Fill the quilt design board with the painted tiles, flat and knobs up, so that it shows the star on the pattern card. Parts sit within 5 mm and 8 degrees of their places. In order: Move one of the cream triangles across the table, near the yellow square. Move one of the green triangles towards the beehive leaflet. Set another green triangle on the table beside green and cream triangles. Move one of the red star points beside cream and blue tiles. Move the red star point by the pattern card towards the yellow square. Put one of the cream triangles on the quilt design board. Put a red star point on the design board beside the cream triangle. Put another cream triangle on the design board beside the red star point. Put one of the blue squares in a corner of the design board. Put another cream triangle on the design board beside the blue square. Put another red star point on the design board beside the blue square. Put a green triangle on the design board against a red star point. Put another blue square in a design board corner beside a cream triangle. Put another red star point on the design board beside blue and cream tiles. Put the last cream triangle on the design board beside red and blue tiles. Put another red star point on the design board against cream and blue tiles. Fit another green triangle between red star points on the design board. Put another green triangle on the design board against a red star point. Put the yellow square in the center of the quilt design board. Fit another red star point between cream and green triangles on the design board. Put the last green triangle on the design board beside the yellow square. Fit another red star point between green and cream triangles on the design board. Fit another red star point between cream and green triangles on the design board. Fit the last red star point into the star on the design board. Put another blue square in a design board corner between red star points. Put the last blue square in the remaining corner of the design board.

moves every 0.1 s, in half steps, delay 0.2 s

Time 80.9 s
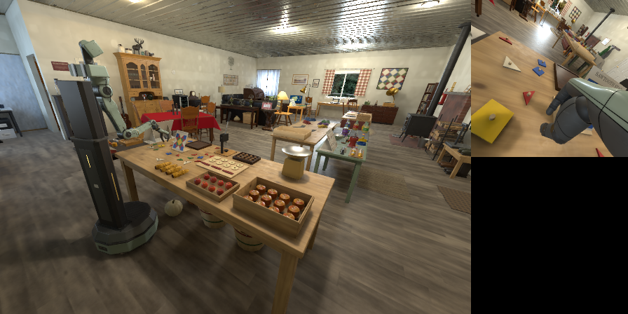C522 R295662759500600501586499550010t519536648i521577650m508552589r487548580e239617659

R513502411497536499500
R520502411497536499500
R525504408498536501500
R526504405498536501500
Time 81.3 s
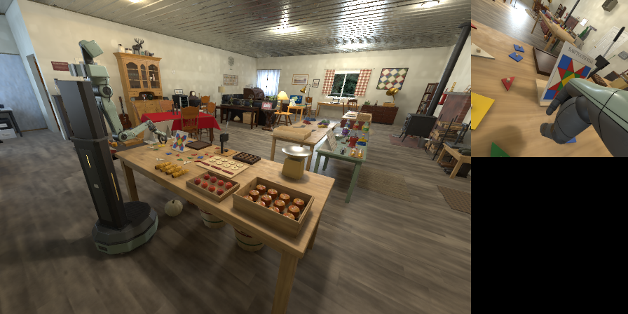C522 R297661740500600501597499525010t519536648i521577650m508552589r487548580e235619649

R526504405497536499500
R524506406497538499500
R522506407498538501500
R519504409498536501500
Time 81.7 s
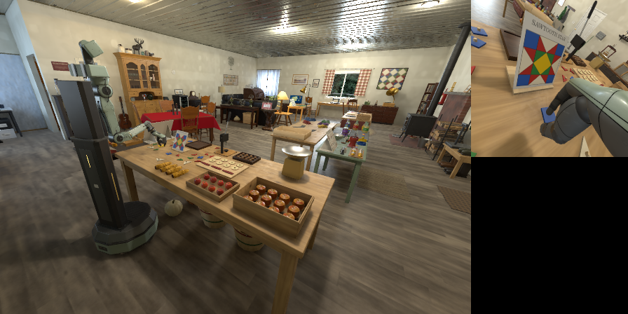C522 R303662720500600501600500498010t519536648i521577650m508552589r487548580e231620640

R517506409497536499500
R515506410497538499500
R512506414497538499500
R512508414497536499500
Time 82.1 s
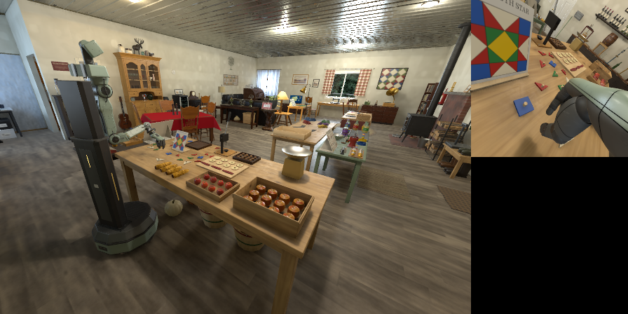C522 R306663700500600501596500470010t519536648i521577650m508552589r487548580e227620634

R512510412498536501500
R509514417498534501500
R509518426497532499500
R504528450497522499500
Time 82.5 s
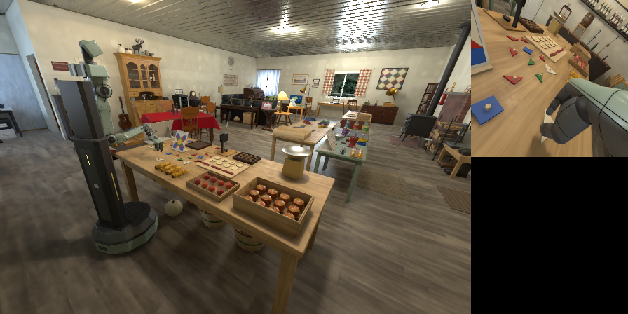C522 R309664681500600501584501446010t519536648i521577650m508552589r487548580e223619630

R501538478
R500530496
R500512500
hold
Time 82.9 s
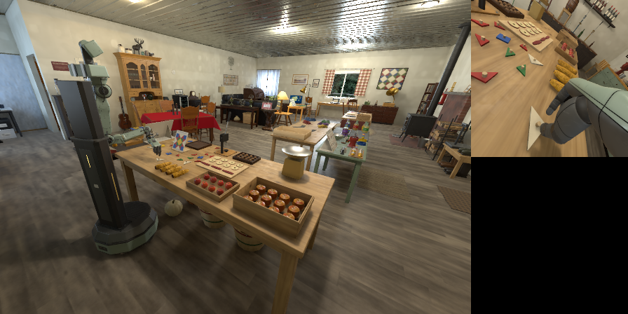C522 R310671672500600500577500436010t519536648i521577650m508552589r487548580e221619629

R500500500500502500500
hold
R500500500500500500500
R502514499
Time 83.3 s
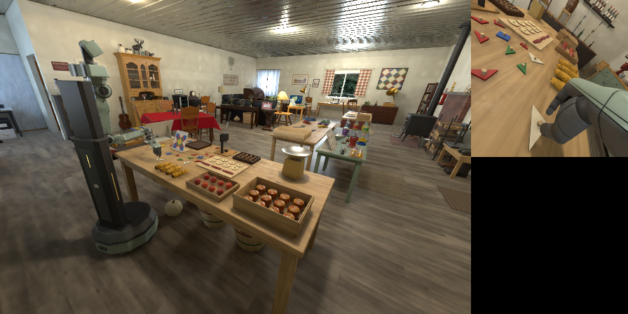C522 R310672672500600500576500435010t519536648i521577650m508552589r487548580e222619629

R501530497
R501534497
R500530500
R500520500
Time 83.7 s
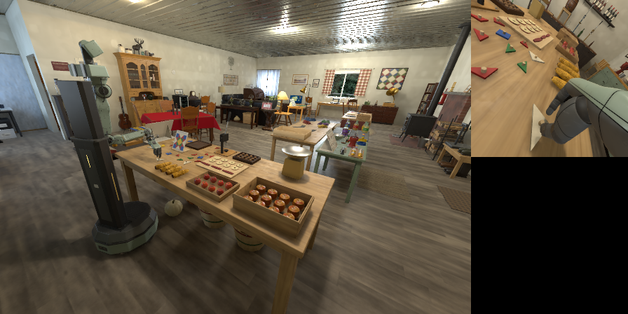C522 R310676672500600500576500435010t519536648i521577650m508552589r487548580e221619629

hold
hold
hold
Rt500503500i500496500
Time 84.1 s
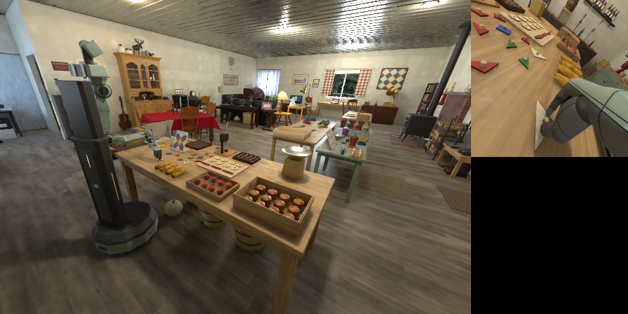C522 R310679672500600500576500435010t519536648i521577650m508552589r487548580e221619629

Rt500504500
Rt500504500i500495500
Rt500504500i501495500
Rt500504500i501495500
Rt500499500i501495500
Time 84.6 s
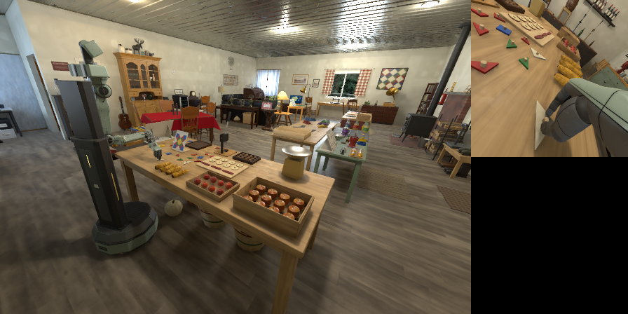C522 R310679672500600500576500435004t519540648i521573650m508552589r487548580e221619629

Ri500495500
Rt500503499i500497499
Rt501507499i501496498m500500497r500500497
Rm500499496r500500496
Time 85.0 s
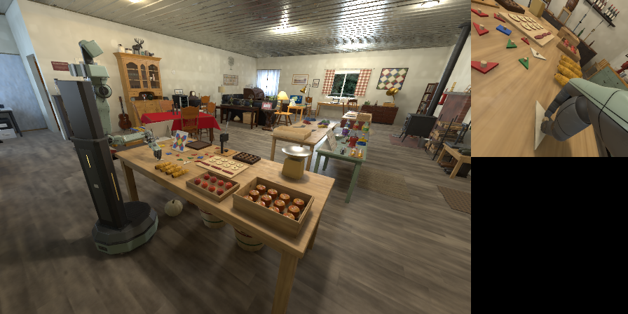C522 R310679672500600500576500435002t519539649i522568651m508552589r487548580e221619629

R500480500i501495499
R501452502t500505499m500500496r500500496
R492438517500490500500m500500496
R481436537500478500500r500501497
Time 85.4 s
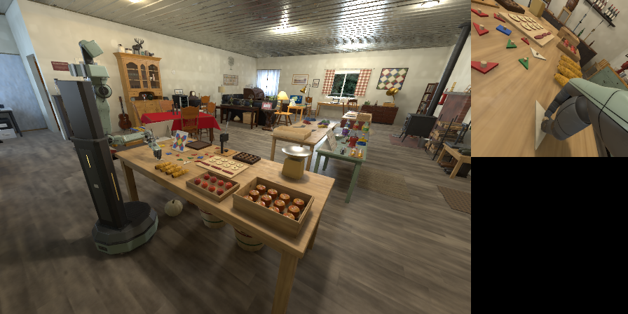C522 R310676672500600500576500435000t520542649i522569650m508551586r487548576e221619629

R474452551500470500500m500501497r500501498
R469472559500464500500
R468486562501462502500
R468492562501462502500
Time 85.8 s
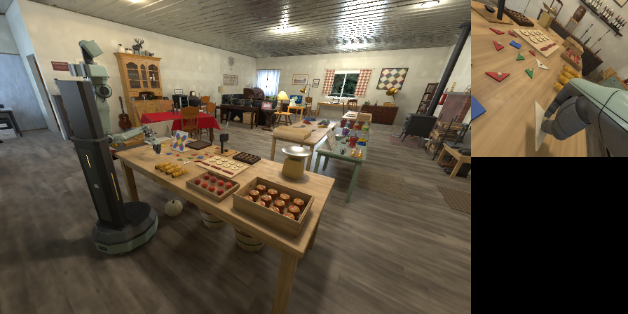C522 R306664680501600500586499449000t519541649i522568651m508552581r487549572e222619627

R467492560501462502500
R467488558501462502500
R467482554501462502500
R467478549502462499500
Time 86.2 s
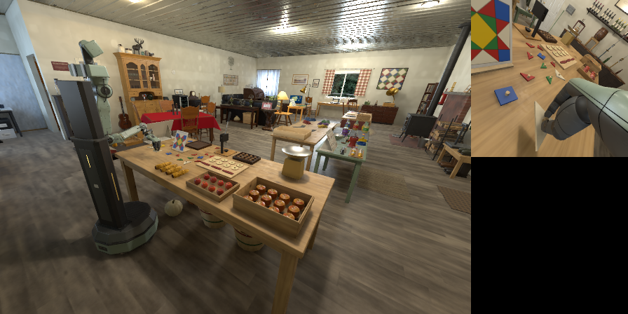C522 R299662694500600499597499476000t519541649i522568651m508553580r487549572e223619625

R465472544503462501500
R462466538501462502500
R461460535501462502500
R462454532501462502500
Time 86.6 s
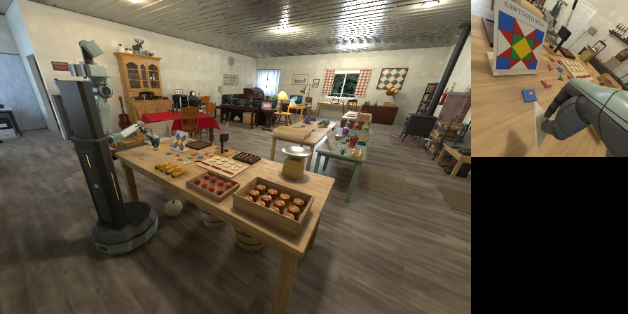C522 R291656704501600500600499504000t519541649i522568651m508553580r487549572e223619623

R462450528501462502500
R461448526501462502500
R461450526501464502500
R461452526500464500500
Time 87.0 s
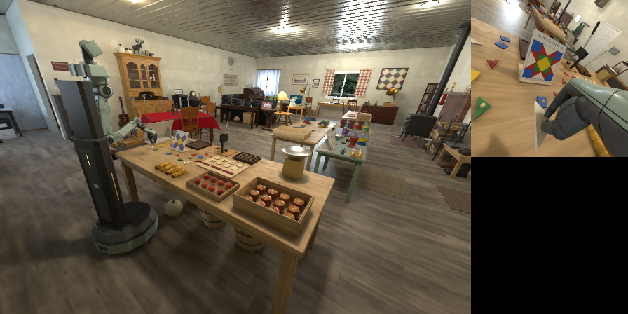C522 R283646711501600500594500533000t519541649i522568651m508553580r487549572e224618623

R461454526500462500500
R461456526501462502500t502505499r500501499
R463460525501462502500
R465462524501462502500
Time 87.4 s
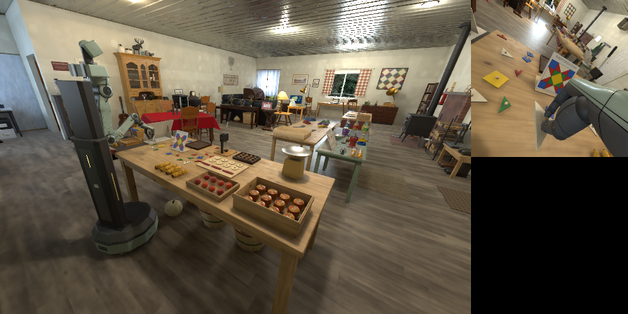C522 R274635717501600500581499558000t519541649i522568651m508553580r487549572e226619625

R465466524501464502500
R464468522501464502500
R464470522499462503500
R465470524499462503500
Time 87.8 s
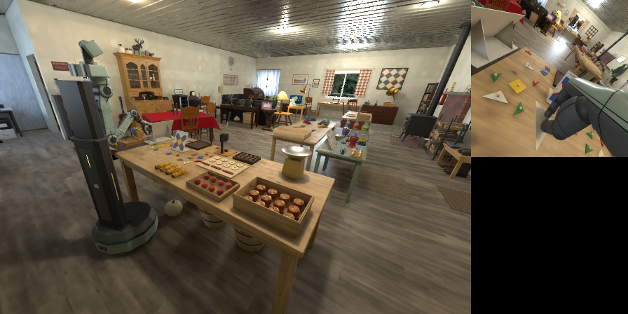C522 R266627722501600500562499578000t520541649i522568651m508553580r487550571e227619629

R467472523501466502500
R469474520501468502500
R474478516501474502500
R481482513501480502500
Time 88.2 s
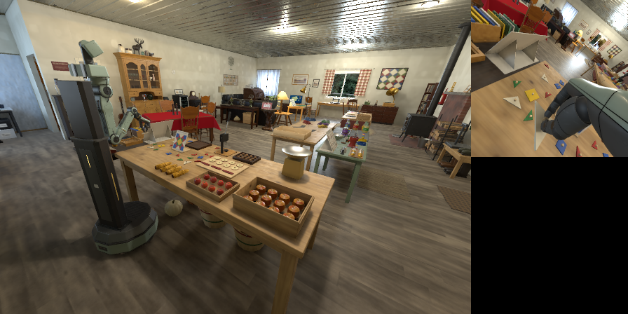C522 R258621727501600500538500592000t520541649i522568651m508553580r487550571e230620636

R488490507500488500500
hold
hold
hold
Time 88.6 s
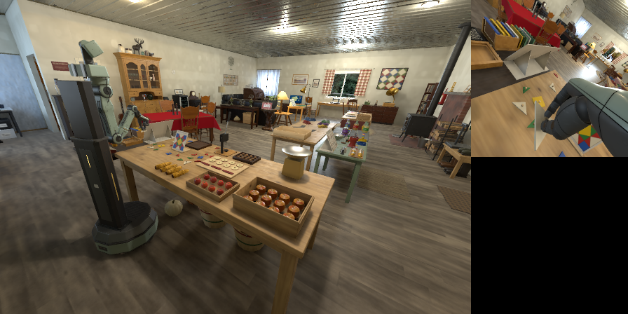C522 R255618729501600500526499597000t520541649i522568651m508553580r487550571e231620640

B500500499
B498500496
B497500491
B495500487
B494500483
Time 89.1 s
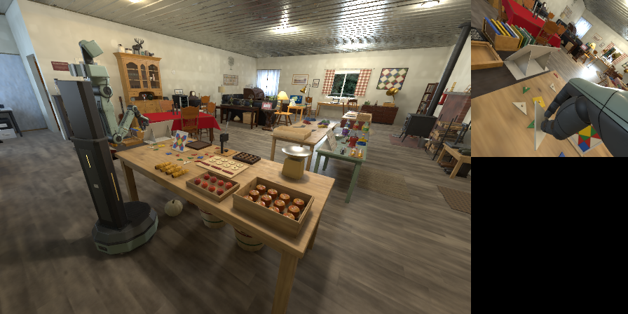C522 R255618729501600500527500596000t520541649i522568651m508553580r487550571e231620639

B492500479
R502500499 B491500475
B490500471
B488500467
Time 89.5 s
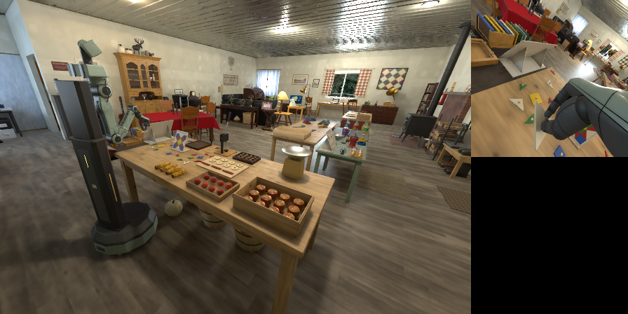C522 R261618724501600500532500595000t520541649i522568651m508553580r487550571e231620635

B487500464
B486501460
B484501457
B483501455
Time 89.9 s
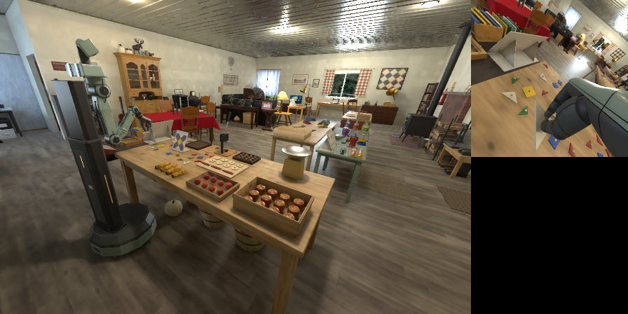C522 R270618714501600500542500591000t520541649i522568651m508553580r487550571e231620629

B482501452
B481501448
B480501446
B479501443
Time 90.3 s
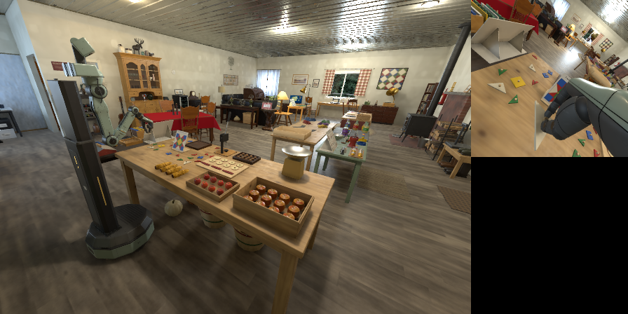C522 R281618700501600500555500584000t520541649i522568651m508553580r487550571e230620621

B478501440
B478501438
B477502436
R500500500 B476502435
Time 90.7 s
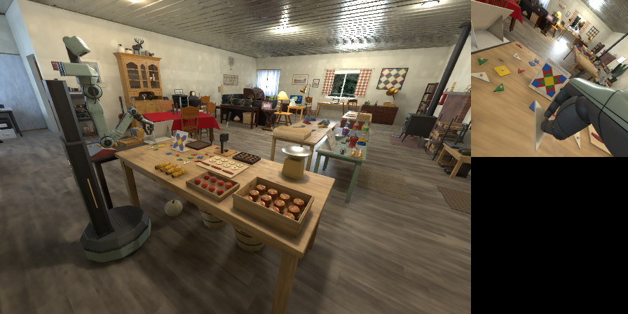C522 R291618680501600500569500573000t520541649i522568651m508553580r487550571e227620611

B475502435
B475502434
B475502431
B474502431
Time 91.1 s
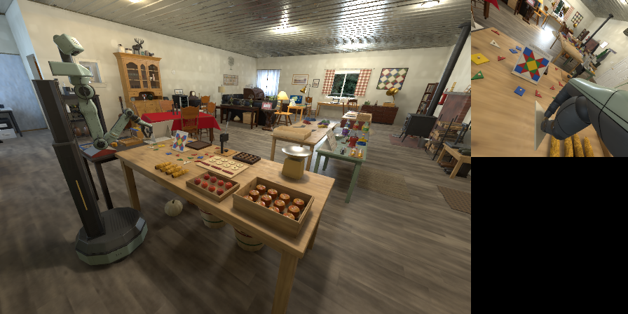C522 R299618655501600500582500557000t520541649i522568651m508553580r487550571e222620600

R500500500 B474502430
B474502430
B474502430
B474502430
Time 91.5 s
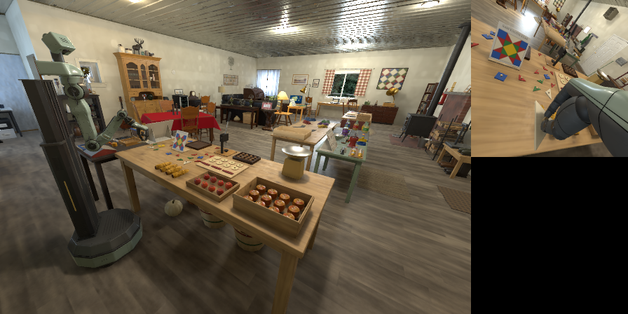C522 R301618627501600500592500538000t520541649i522568651m508553580r487550571e214620591

B474502430
B474502430
B475502431
B475502432
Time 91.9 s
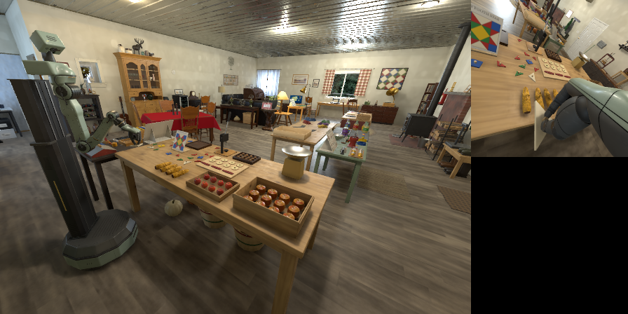C522 R296618600500600500598500517000t520541649i522568651m508553580r487550571e204620583

B476502434
B476502436
B477502437
B477502438
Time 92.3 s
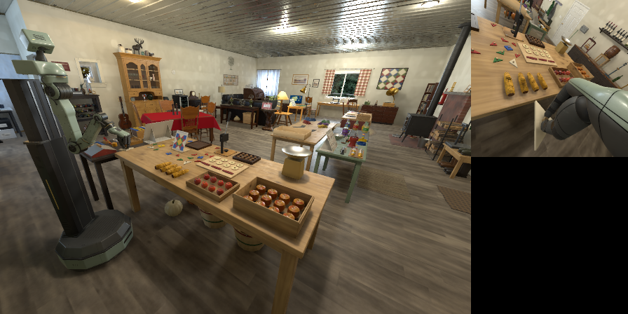C522 R287618575500600500600500497000t520541649i522568651m508553580r487550571e193620578

B478502440
B479502443
B480502446
B481502448
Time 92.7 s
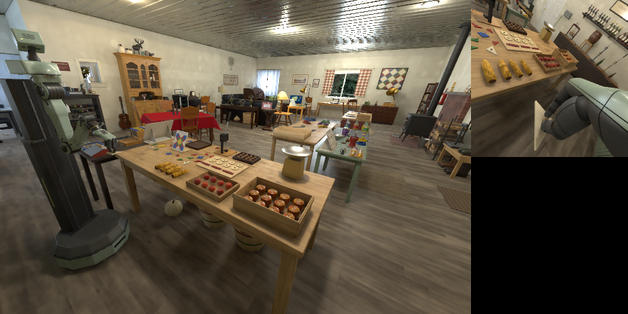C522 R274618555500600499597500478000t520541649i522568651m508553580r487550571e183620575

B482502451
B483502454
B484502458
B486501461
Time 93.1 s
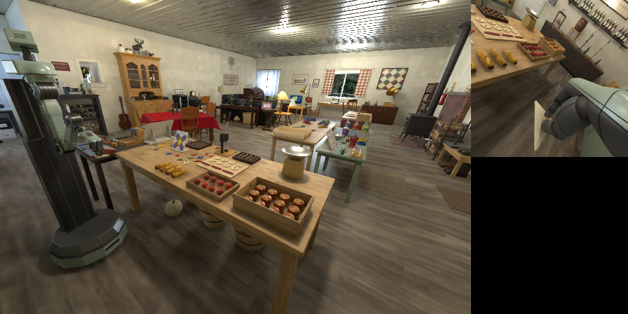C522 R261618540500600499593499462000t520541649i522568651m508553580r487550571e174620575

B487501464
R503500501 B488501466
B489501470
B491501474
